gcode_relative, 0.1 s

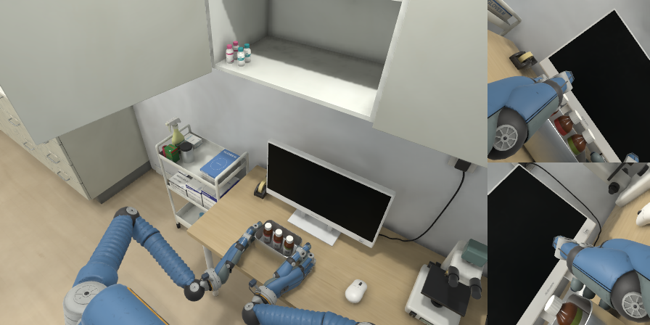R 697 -1 83, 79 61 -8, 61 -79 -1, 0, tips 106 152 127, 41 129 167, 8 138 177, -24 129 169. L 602 31 87, 55 -83 -3, -83 -55 -1, 48, tips 92 -165 119, 47 -229 154, 7 -250 156, -32 -236 149. Camera 3 -360 1268, 57 47 -67, 61 -79 -3

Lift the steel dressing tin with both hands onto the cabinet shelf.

T1 G91 G1 X0.1 Y0.5 Z6.1
T1 M100 (ring) 0.0 -1.2 0.0
T2 G91 G1 X0.1 Y-0.1 Z5.5 A0.0 B0.0 C0.0 S32.7
T2 M100 (middle) -0.3 2.3 1.6
T2 M100 (ring) -0.2 0.3 1.3
